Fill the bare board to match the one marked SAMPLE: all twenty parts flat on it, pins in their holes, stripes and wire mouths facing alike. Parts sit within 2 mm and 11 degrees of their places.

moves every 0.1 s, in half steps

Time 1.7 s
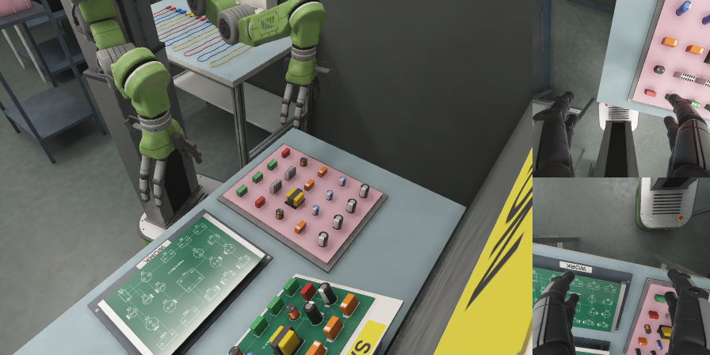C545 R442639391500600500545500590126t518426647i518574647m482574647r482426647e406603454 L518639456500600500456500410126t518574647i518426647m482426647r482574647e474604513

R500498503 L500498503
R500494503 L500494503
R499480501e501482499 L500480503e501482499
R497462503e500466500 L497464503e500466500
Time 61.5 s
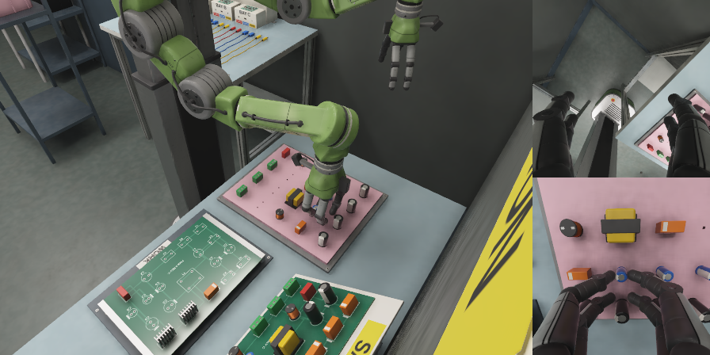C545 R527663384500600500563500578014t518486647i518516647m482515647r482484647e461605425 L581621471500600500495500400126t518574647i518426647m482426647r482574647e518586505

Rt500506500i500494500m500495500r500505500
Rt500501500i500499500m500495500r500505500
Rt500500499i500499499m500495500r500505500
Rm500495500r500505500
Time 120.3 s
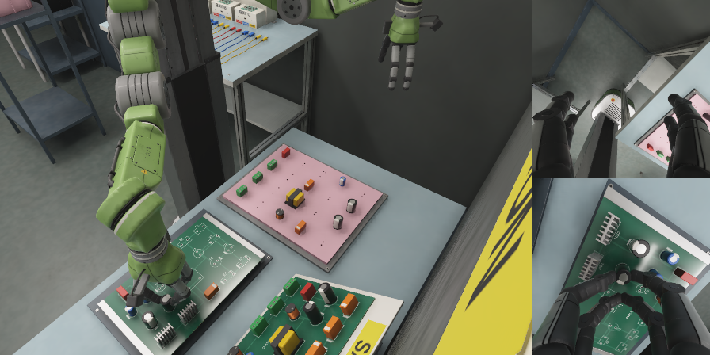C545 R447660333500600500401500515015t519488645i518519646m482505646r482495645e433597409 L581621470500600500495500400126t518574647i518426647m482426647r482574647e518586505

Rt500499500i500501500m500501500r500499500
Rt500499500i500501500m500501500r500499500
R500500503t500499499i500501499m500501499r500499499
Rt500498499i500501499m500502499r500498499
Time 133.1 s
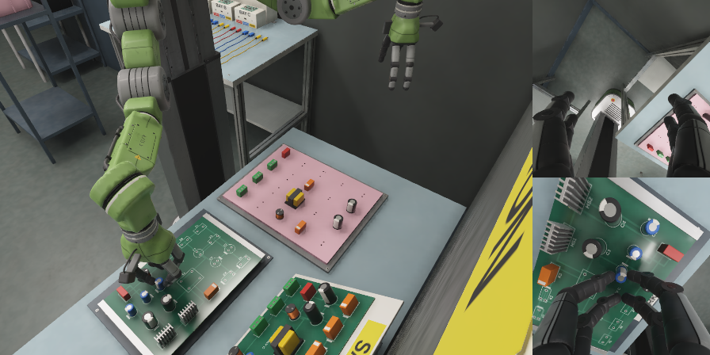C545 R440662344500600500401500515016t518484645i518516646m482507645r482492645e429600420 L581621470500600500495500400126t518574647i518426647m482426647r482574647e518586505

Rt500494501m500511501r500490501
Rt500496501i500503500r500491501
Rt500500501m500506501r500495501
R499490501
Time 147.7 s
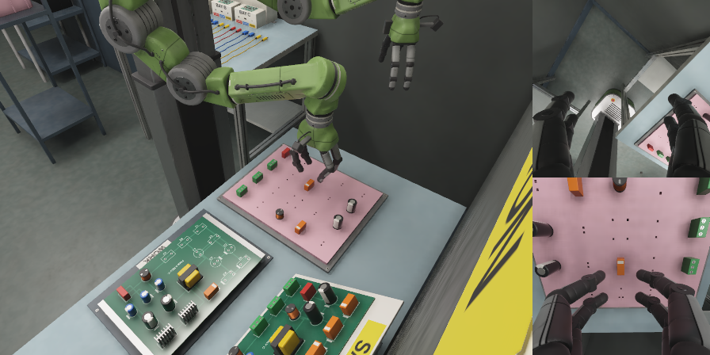C545 R525656413500600500422500563042t519471646i518529647m482528647r482472647e452604438 L581621471500600500495500400126t518574647i518426647m482426647r482574647e518586505

hold
hold
hold
R496498498
hold
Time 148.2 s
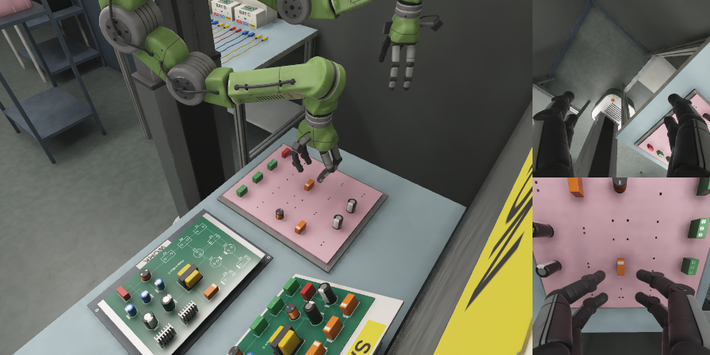C545 R524656412500600500422500563042t519471646i518529647m482528647r482472647e452604438 L581621471500600500495500400126t518574647i518426647m482426647r482574647e518586505

hold
R497500500
hold
hold
R499508501t500505500i500494500m500494500r500506500
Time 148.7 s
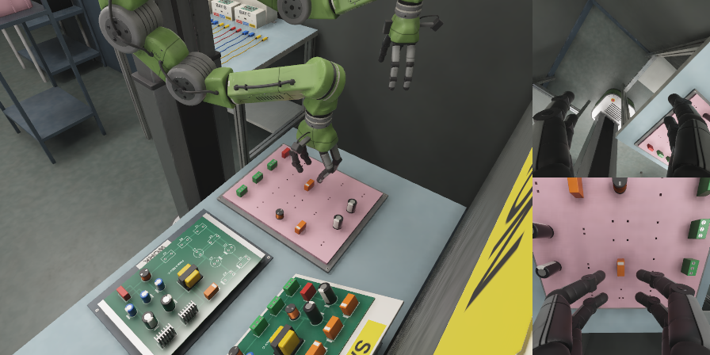C545 R524656412500600500422500563042t519471646i518529647m482528647r482472647e452604437 L581621471500600500495500400126t518574647i518426647m482426647r482574647e518586505

R499518501t500511500i500489500m500489500r500511500
R497524500t500504499i500493498m500493498r500507498
R497524500t500516495i500477492m500477492r500523492
R497526500t500503500i500497500m500497500r500503500
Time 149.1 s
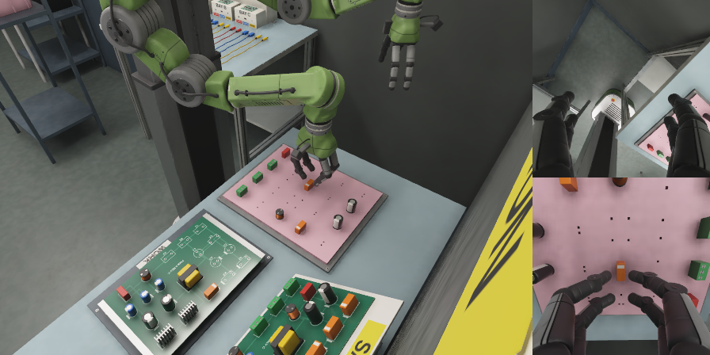C545 R524661412500600500422500563013t519484644i518513643m482512643r482488643e452605438 L581621471500600500495500400126t518574647i518426647m482426647r482574647e518586505

R497528500t500507499i500491498m500491498r500509498
R499518501t500516494i500479491m500480491r500521491
Rt500498501i500505502m500505502r500495502
Rt500496502i500508503
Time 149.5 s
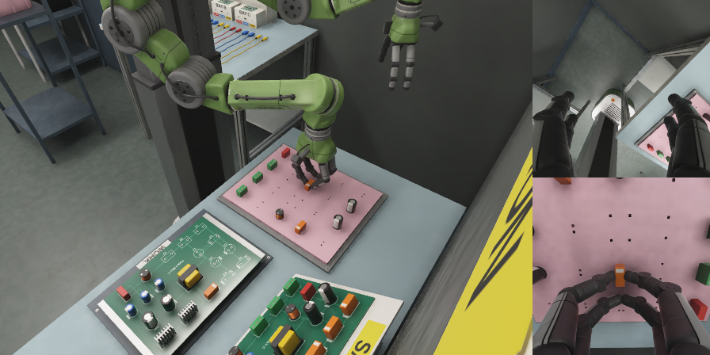C545 R524664412500600500422500563011t519486645i518512645m482508643r482492644e451606438 L581621471500600500495500400126t518574647i518426647m482426647r482574647e518586505

Rt500494502i500509503r500488504
R497500500t500497502
Rt500502501i500498501m500499501r500502501
Rt500505500i500495500m500496500
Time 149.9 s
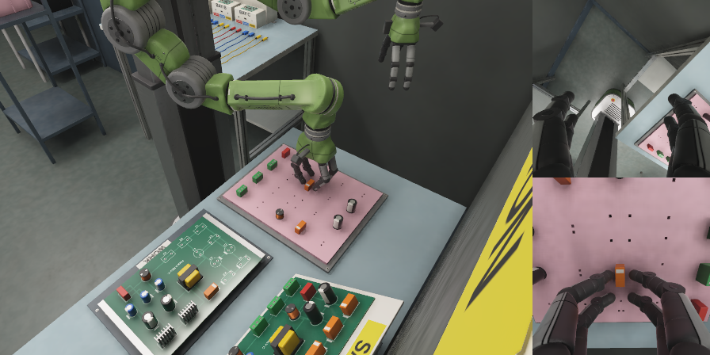C545 R524665412500600500422500563019t519483647i518518647m482516646r482484647e451606438 L581621471500600500495500400126t518574647i518426647m482426647r482574647e518586505

Rt500507499m500496500r500505500
Rt500506500i500494500m500495500r500506500
Rt500506500i500494500m500496501r500506500
Rt499500500i500499500m500496500r500505500
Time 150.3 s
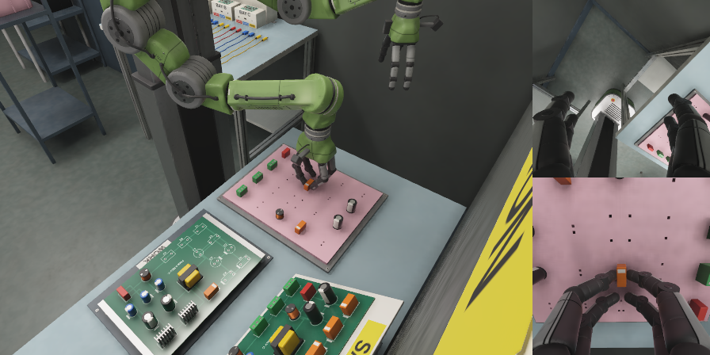C545 R524664412500600500422500563010t519488648i518514648m482511647r482490647e451606438 L581621471500600500495500400126t518574647i518426647m482426647r482574647e518586505

Rm500495500r500506500
Rt500499499m500494500r500505500
hold
Rt500515494i500479491m500483491r500517490
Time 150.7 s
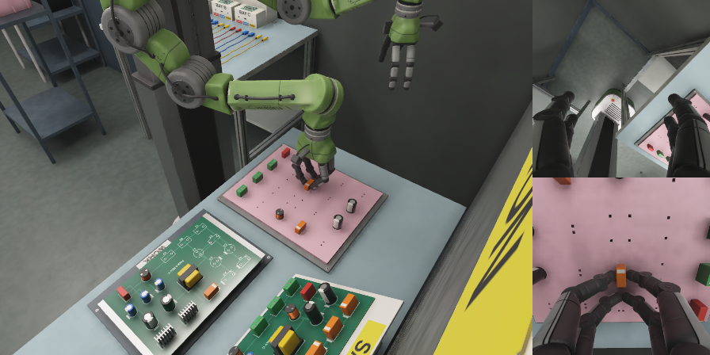C545 R524665412500600500422500563011t519487647i518514647m482507648r482494648e451606438 L581621471500600500495500400126t518574647i518426647m482426647r482574647e518586505

Rt500527486i500463478m500467477r500534476
Rt500535477i500454465m500458463r500543462
Rm500459465r500542464
R497494500t500533478i500454465m500459465
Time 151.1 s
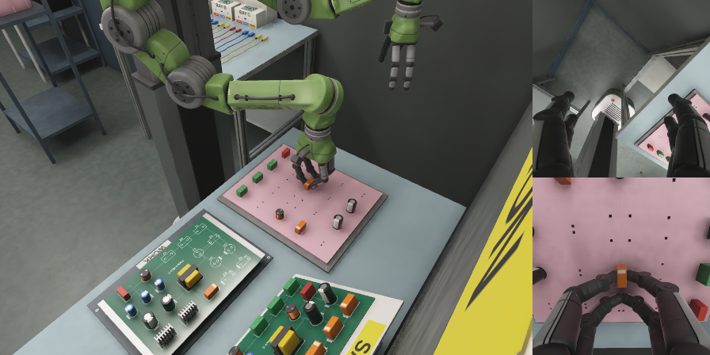C545 R524665412500600500422500563006t519490646i518512646m482505645r482496645e451606438 L581621471500600500495500400126t518574647i518426647m482426647r482574647e518586505

R497480500t500532479m500459466
R496462498
R486448485
R473446468
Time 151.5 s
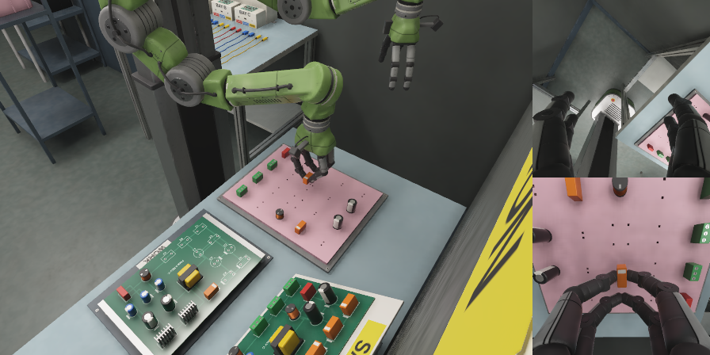C545 R523656410501600500422501563006t519490646i518512646m482505645r482496645e451605437 L581621471500600500495500400126t518574647i518426647m482426647r482574647e518586505

R455458443
R442476423
R435490416
R433498414
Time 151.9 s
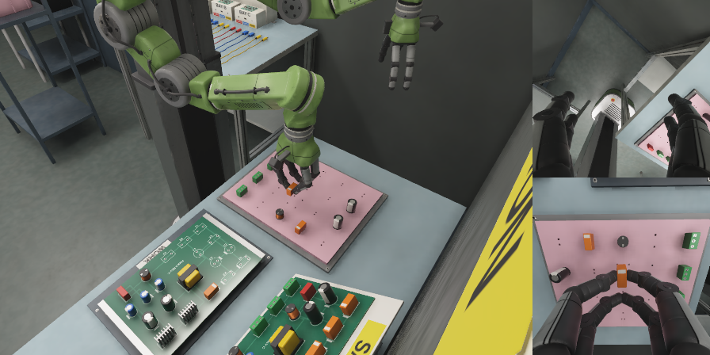C545 R511651394501600500422500563006t519490646i518512646m482505645r482496645e446603434 L581621471500600500495500400126t518574647i518426647m482426647r482574647e518586505

R435500413
R435500416
R435498416499502501500
R435498416
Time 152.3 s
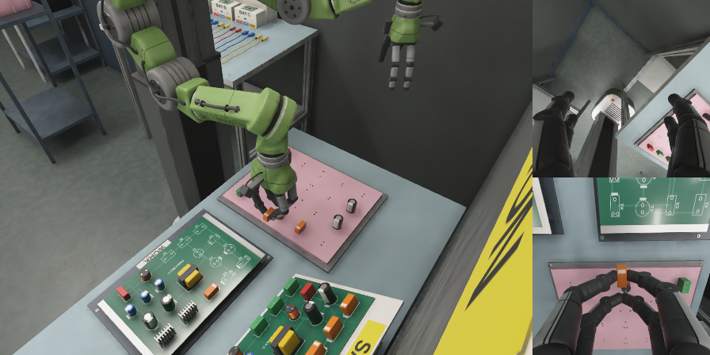C545 R497651375501600501423500563006t519490646i518512646m482505645r482496645e443602430 L581621471500600500495500400126t518574647i518426647m482426647r482574647e518586505

R435498416
R435500416
R435502416
R437508419
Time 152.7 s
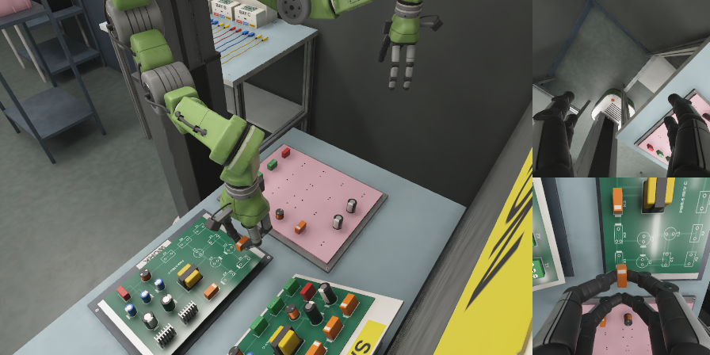C545 R483652356500600501423500563006t519490646i518512646m482505645r482496645e442601422 L581621470500600500495500400126t518574647i518426647m482426647r482574647e518586505

R448520433
R460532452
R480536475
R493532493
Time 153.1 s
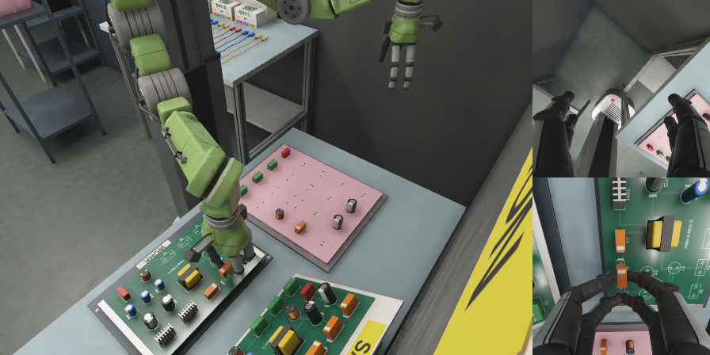C545 R476659347500600501423500563006t519490646i518512646m482505645r482496645e441601416 L581621470500600500495500400126t518574647i518426647m482426647r482574647e518586505

R499518501
hold
hold
hold
hold
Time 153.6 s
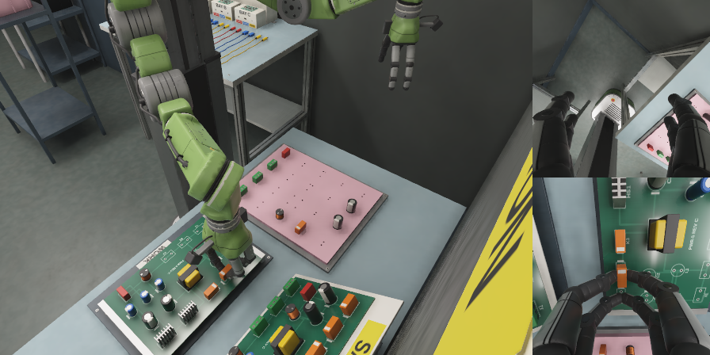C545 R476661347500600500423500563006t519490646i518512646m482505645r482496645e441601416 L581621470500600500495500400126t518574647i518426647m482426647r482574647e518586505

hold
R500498503
R501498504
hold
Ri501453464
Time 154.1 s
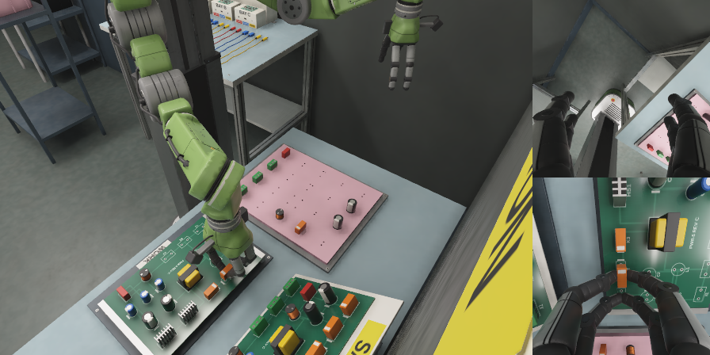C545 R476661348500600500423500563006t519490646i518512646m482505645r482496645e441601416 L581621470500600500495500400126t518574647i518426647m482426647r482574647e518586505

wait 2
R500500500
R500502500
R500506500500502500500
R500508500
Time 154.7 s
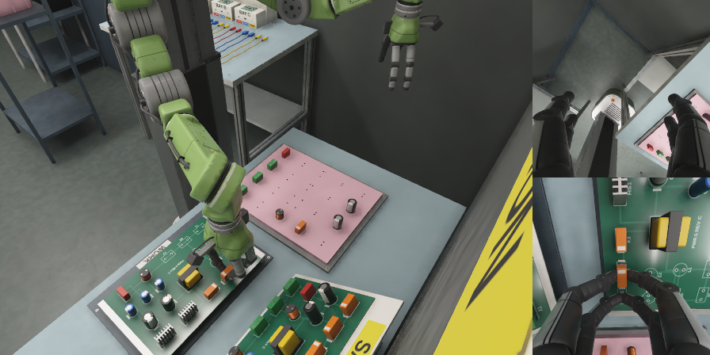C545 R477662347500600500423500564006t519490646i518512646m482505645r482496645e441602416 L581621470500600500495500400126t518574647i518426647m482426647r482574647e518586505

R497508500
R499506501
R499504501
R499502501
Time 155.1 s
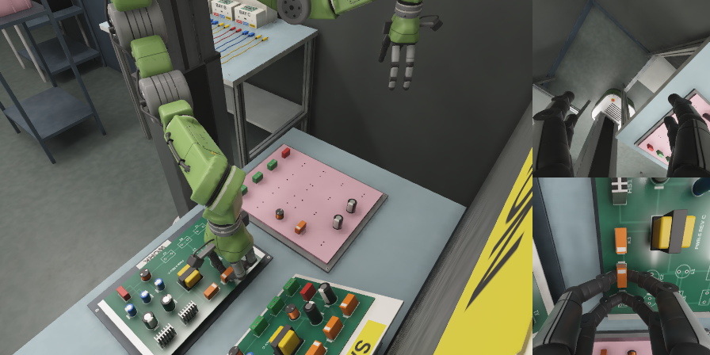C545 R476663347500600500423500564006t519490646i518512646m482505645r482496645e441602416 L581621470500600500495500400126t518574647i518426647m482426647r482574647e518586505

hold
hold
Rt500525486i501462475m500467476r500534475
Rt500509496i500485494m500487494r500513494
Rt500499500i500500501m500500501r500500501
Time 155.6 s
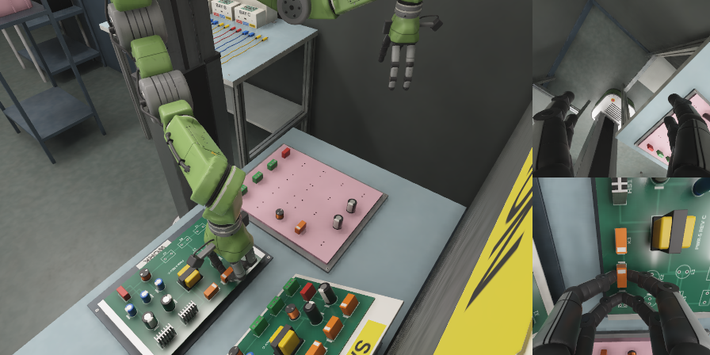C545 R476663347500600500423500564007t519489646i518513647m482506646r482495646e441602416 L581621470500600500495500400126t518574647i518426647m482426647r482574647e518586505

Rt500499500i500501500m500501500r500499500
Rt500499499i500502499m500501499r500499499
Rt500499500m500501499r500499499
Rt500495500i500505500m500506500r500493500
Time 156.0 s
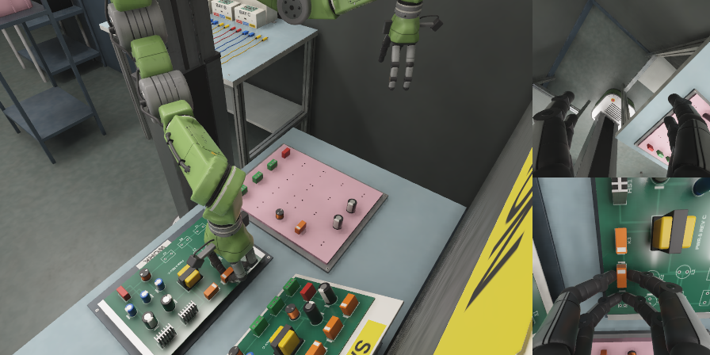C545 R476663347500600500423500564012t519487646i518515646m482508646r482493646e441602416 L581621470500600500495500400126t518574647i518426647m482426647r482574647e518586505

Rt500492500i500506500m500509500r500490500
Rt500494500i500505500m500509500r500490500
Rt500499500i500501500
R500496503i500499500
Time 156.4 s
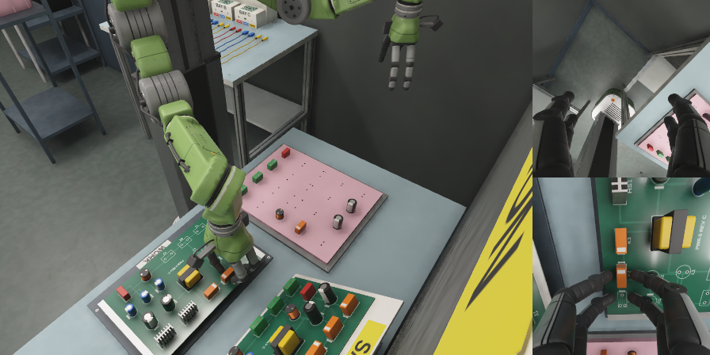C545 R476663347500600500423500564023t519481646i518520646m482517646r482483646e441602416 L581621470500600500495500400126t518574647i518426647m482426647r482574647e518586505

R501480504
R505464506
R525456521
R548456540
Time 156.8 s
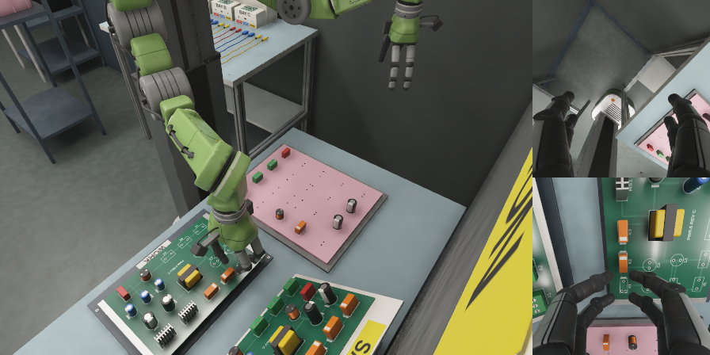C545 R480656350500600500423500564020t519482646i518519646m482518646r482482646e442601417 L581621470500600500495500400126t518574647i518426647m482426647r482574647e518586505

R566470556
R577484562500498500500
R580494565
R581496563
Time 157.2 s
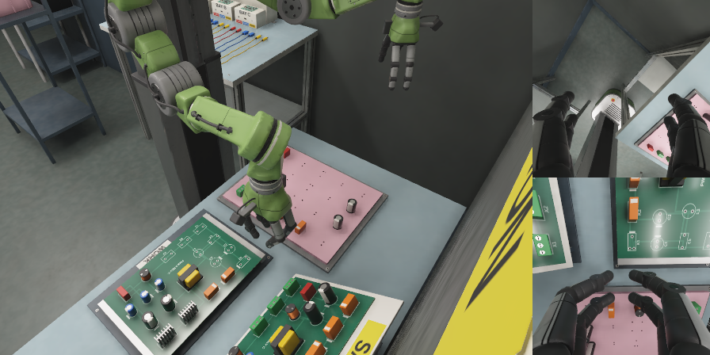C545 R497653363500600499423500563020t519482646i518519646m482518646r482482646e446600421 L581621471500600500495500400126t518574647i518426647m482426647r482574647e518586505

R579500563
R577500562
R568500554
R552502544
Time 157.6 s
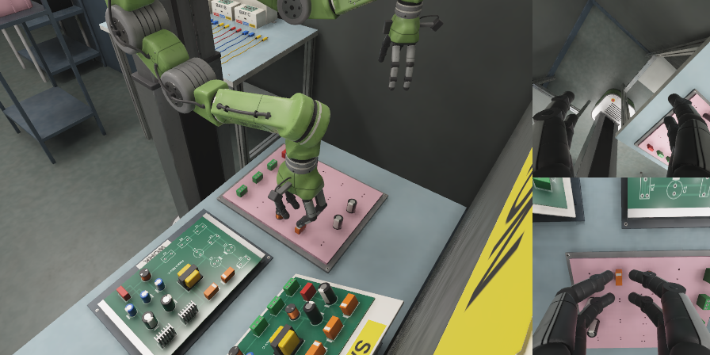C545 R513653376500600499423500563020t519482646i518519646m482518646r482482646e453600424 L581621470500600500495500400126t518574647i518426647m482426647r482574647e518586505

R532510528
R514514515
R503510506
hold
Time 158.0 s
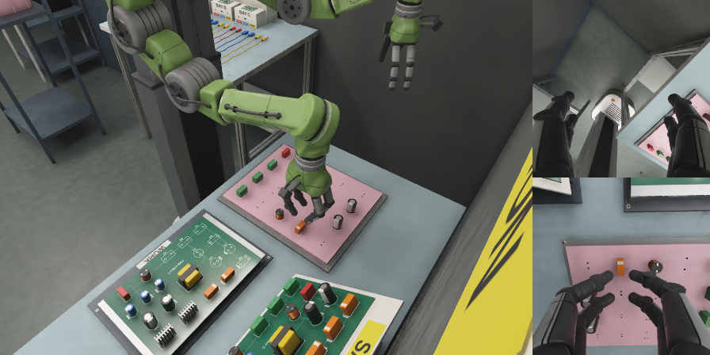C545 R517656379500600500423500563020t519482646i518519646m482518646r482482646e455601425 L581621471500600500495500400126t518574647i518426647m482426647r482574647e518586505

hold
hold
hold
hold
R499518501
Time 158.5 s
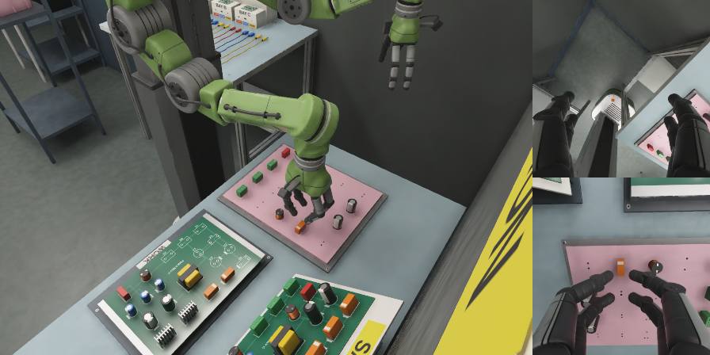C545 R517656378500600500423500563020t519482646i518519646m482518646r482482646e455601425 L581621471500600500495500400126t518574647i518426647m482426647r482574647e518586505

R497538500
R497542500
R497534500
R499518501
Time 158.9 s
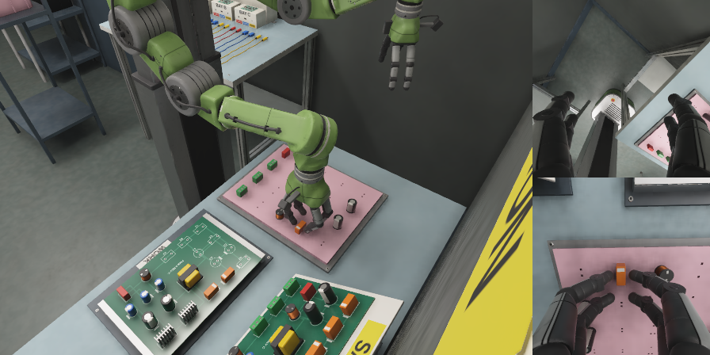C545 R516664378500600500423500563020t519482646i518519646m482518646r482482646e455603425 L581621470500600500495500400126t518574647i518426647m482426647r482574647e518586505

hold
hold
hold
Rt500502500i500498500m500499500r500501500
Rt500504500i500495500m500496500r500504500
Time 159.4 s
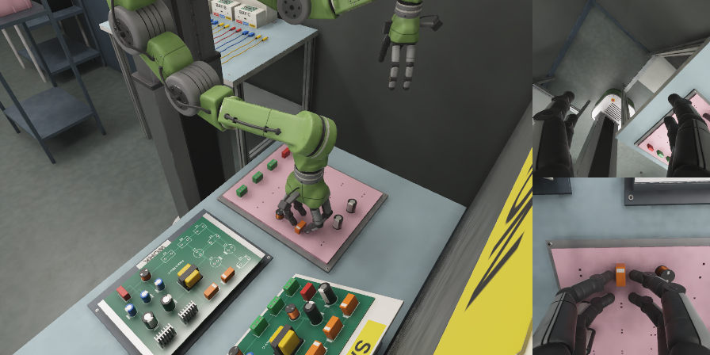C545 R516664378500600500423500563020t519483646i518518646m482518646r482482646e454603425 L581621471500600500495500400126t518574647i518426647m482426647r482574647e518586505

R497500500500498500500
Rt500504500i500495500
R499498501500500500500t500504500i500495500m500496500r500504500
Ri500495500
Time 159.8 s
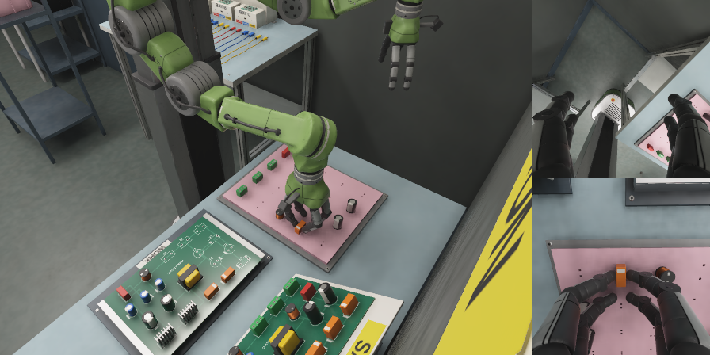C545 R516665378500600500422500563011t519487646i518514647m482514646r482486646e454603425 L581621470500600500495500400126t518574647i518426647m482426647r482574647e518586505

Rt500499501i500500499m500496501r500504501
Rt500499500i500500499m500496500r500504500
Rm500496500r500504500
Rm500495500r500505500
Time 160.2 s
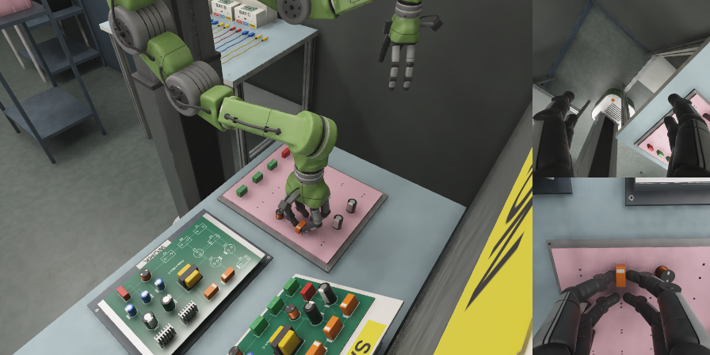C545 R516664378500600500422500563012t519486647i518514647m482509646r482491646e455603425 L581621471500600500495500400126t518574647i518426647m482426647r482574647e518586505

Rm500495500r500505500
Rt500502500i500499500m500499500r500501500
Rt500514494i500481491m500482490r500518490
Rt500526485i500464478m500467476r500533476
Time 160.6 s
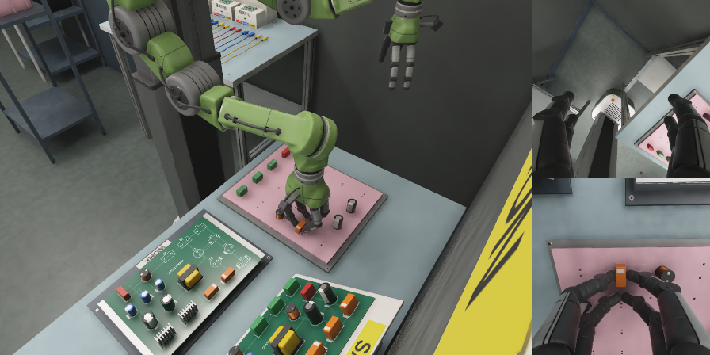C545 R516664378500600500422500563009t519488647i518513646m482506646r482494646e455603425 L581621470500600500495500400126t518574647i518426647m482426647r482574647e518586505

Rt500533478i500455466m500458464r500542464
Rt500531479i500457468m500459466r500541466
Rt500531480i500456468
Rt500530481m500460467r500540467
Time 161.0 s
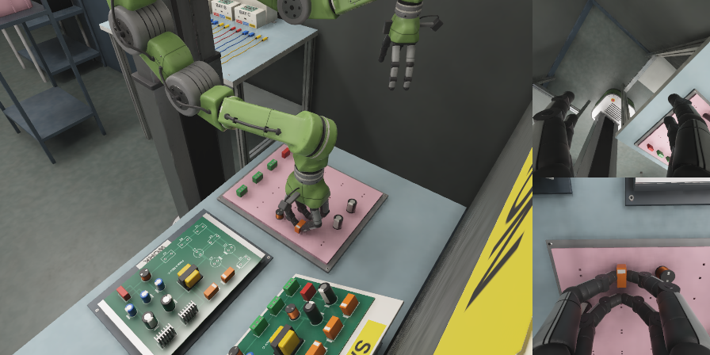C545 R516664378500600500422500563006t519490645i518512645m482505645r482496645e455603425 L581621470500600500495500400126t518574647i518426647m482426647r482574647e518586505

hold
hold
R499482501
R496466498
R488452493
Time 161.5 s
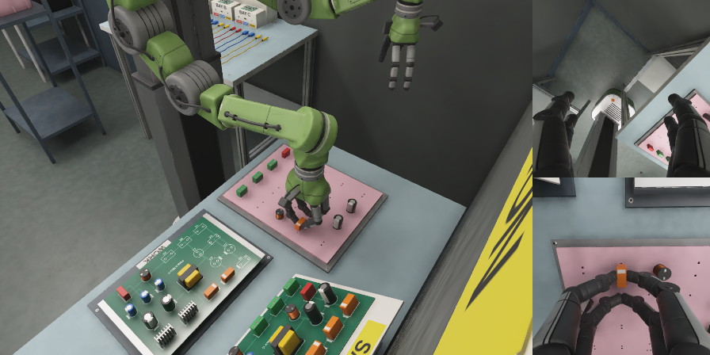C545 R516661378500600500422500563006t519490645i518512645m482505645r482496645e454602425 L581621470500600500495500400126t518574647i518426647m482426647r482574647e518586505

R472446485
R450456470
R431472455
R421486448
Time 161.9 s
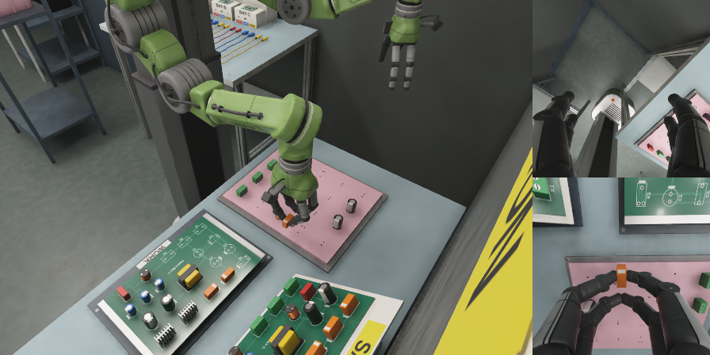C545 R507652372500600500422501563006t519490645i518512645m482505645r482496645e450601424 L581621471500600500495500400126t518574647i518426647m482426647r482574647e518586505

R418496445
R418504448
R424510451
R439524461
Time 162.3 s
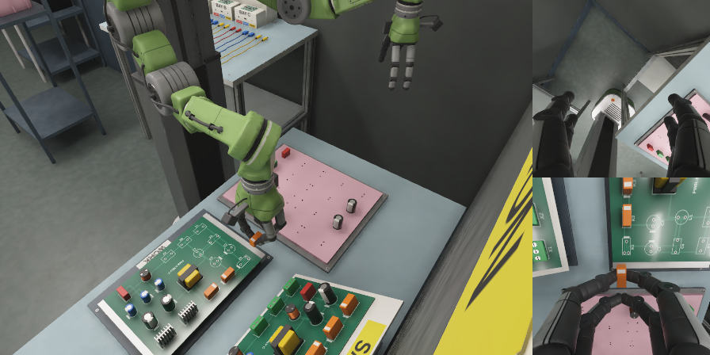C545 R490653360501600500422500563006t519490645i518512645m482505645r482496645e444601422 L581621470500600500495500400126t518574647i518426647m482426647r482574647e518586505

R457534475
R478534488
R493528498
R499516501
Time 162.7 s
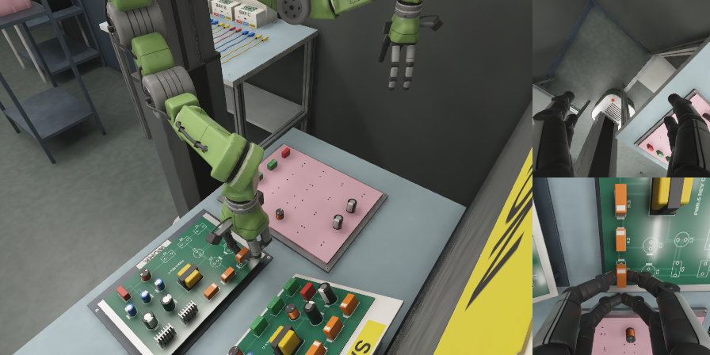C545 R484660356500600500422500563006t519490645i518512645m482505645r482496645e442603421 L581621470500600500495500400126t518574647i518426647m482426647r482574647e518586505

hold
hold
hold
R500500503
R500502503
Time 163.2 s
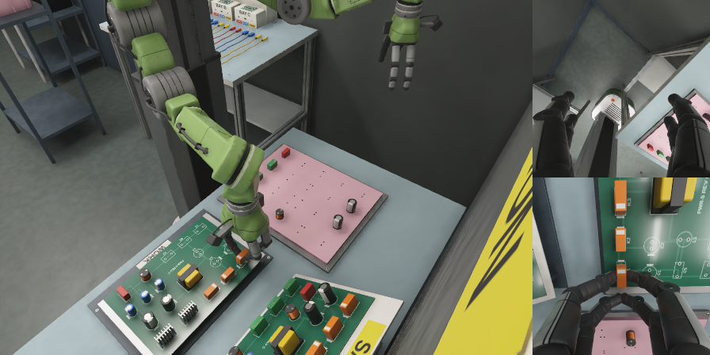C545 R484661357500600500422500563006t519490645i518512645m482505645r482496645e442603421 L581621470500600500495500400126t518574647i518426647m482426647r482574647e518586505

R499504501
R499506501
R499508501
R499508501
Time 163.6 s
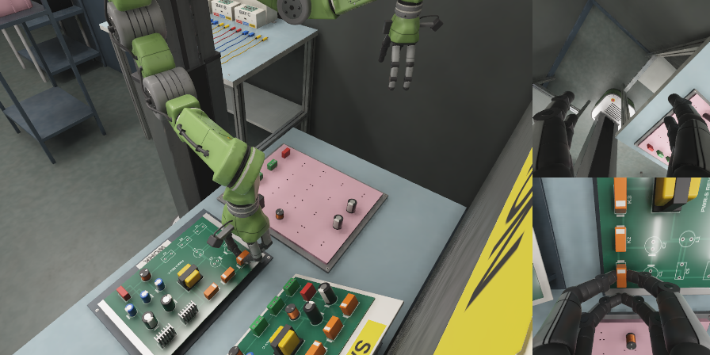C545 R484662357500600500422500563006t519490645i518512645m482505645r482496645e442604422 L581621470500600500495500400126t518574647i518426647m482426647r482574647e518586505

R499506501
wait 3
Rt500516492i500474486m500477486r500523486
Rt500501500i500499500m500499500r500501500
Rt500499500i500501500m500501500r500499500
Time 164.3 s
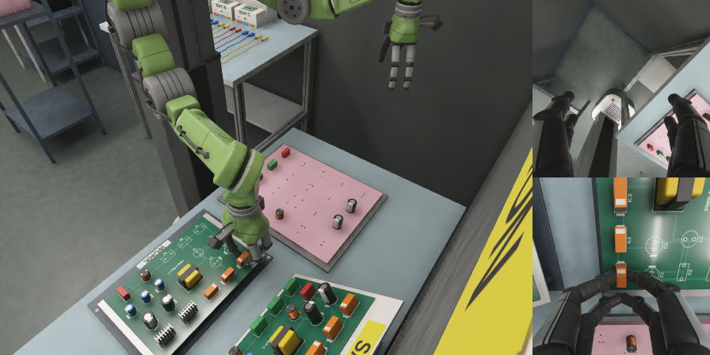C545 R484663357500600500422500563009t519488646i518513646m482506645r482494645e442604422 L581621470500600500495500400126t518574647i518426647m482426647r482574647e518586505

Rt500499500i500501500m500501500r500499500
Rt500499499i500501499m500501499r500499499
Rt500498499i500502499m500502499r500498499
Rt500493500i500506500m500510500r500490500
Rt500492501i500507501m500510501r500490501
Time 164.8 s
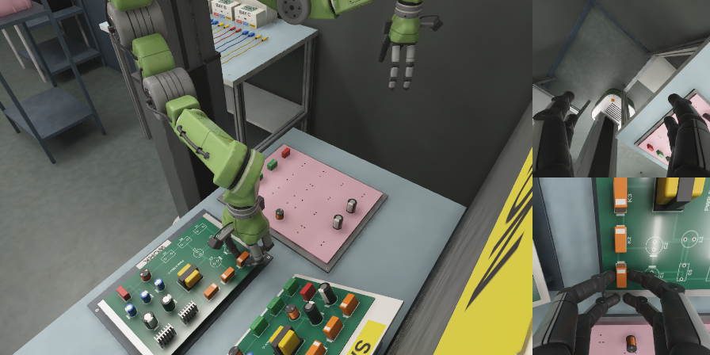C545 R484663357500600500422500563018t519483645i518517645m482512645r482488645e442604422 L581621470500600500495500400126t518574647i518426647m482426647r482574647e518586505

Rt500495501i500504501m500509501r500491501
Rt500499501i500500501m500505501r500495501
R500488503500502500500
R501470504500508500500i500499500r500498501
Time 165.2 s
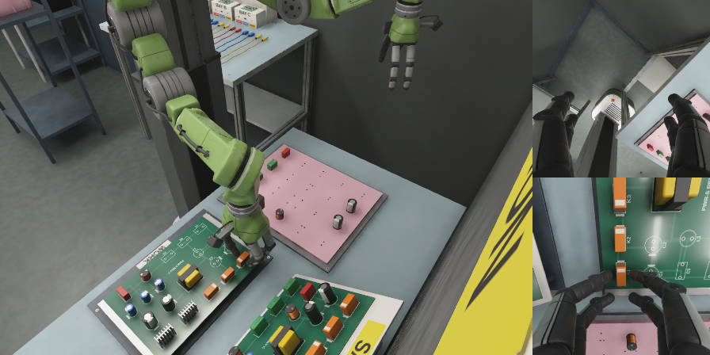C545 R484662357500600500423500564023t519480646i518519647m482518646r482482646e442604422 L581621470500600500495500400126t518574647i518426647m482426647r482574647e518586505

R501460513500528500500
R501462524500560500500
R503470533500582500500
R503478535500590500500
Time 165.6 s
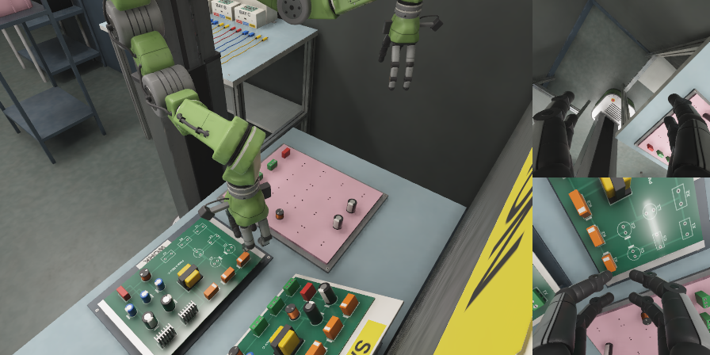C545 R485654362500600499461501592023t519481647i518519646m482518646r482481647e441604424 L581621470500600500495500400126t518574647i518426647m482426647r482574647e518586505

R499488537503594500500
R496494537503596500500
R496496537500594500500
R492498538500594500500
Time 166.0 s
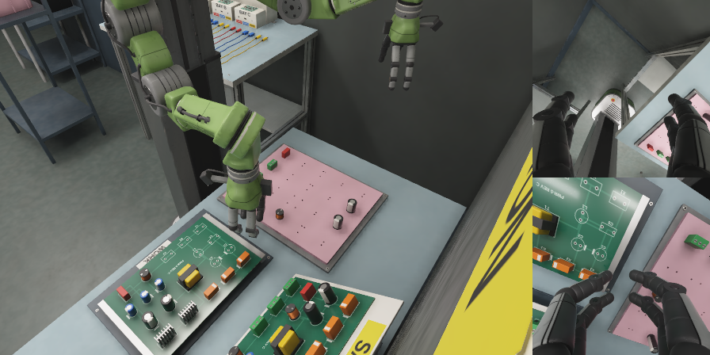C545 R484653370500600499530501595023t519481647i518519646m482519646r482481647e439606429 L581621470500600500495500400126t518574647i518426647m482426647r482574647e518586505

R487500539501594501500
R486500541503594500500
R486500541501594499500
R485500542500594500500
